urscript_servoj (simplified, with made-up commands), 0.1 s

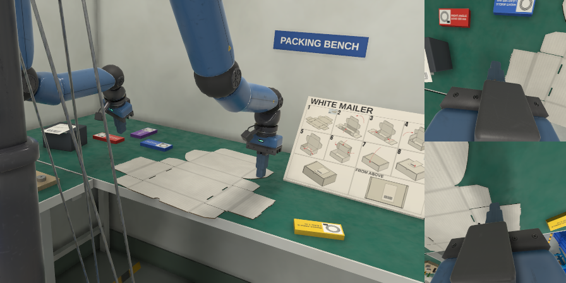R joints -2 25 53 0 -79 2, 569 -199 63, -1 0 -100, 0 -100 0, 0. L joints 5 -8 100 -14 -66 -3, 477 299 116, 42 26 -87, 6 -96 -26, 0. Torso joints 835. Base. Camera -429 -645 502, 81 51 -31, 55 -83 6
right: servoj([-0.0342, 0.4366, 0.9332, -0.0006, -1.3759, 0.0339])
right: rq_move(255)
left: servoj([0.0885, -0.1387, 1.7523, -0.2397, -1.1597, -0.0449])
left: rq_move(255)
set_torso([0.835])
set_base([0.000, 0.000, 0.0000])

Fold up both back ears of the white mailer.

right: servoj([-0.0167, 0.4612, 0.8566, -0.0052, -1.3185, 0.0174])
left: servoj([0.0207, -0.0071, 1.5634, -0.2237, -1.1938, 0.0222])
left: rq_move(253)
set_base([0.000, 0.000, -0.0004])
